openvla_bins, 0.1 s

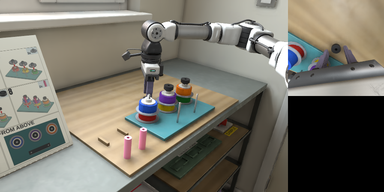R 14 -9 893, -7 91 41, -13 -42 90, 48. Base. Camera 404, 7 -91 -41

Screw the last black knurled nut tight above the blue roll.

128 132 130 128 129 128 112 128 128 128
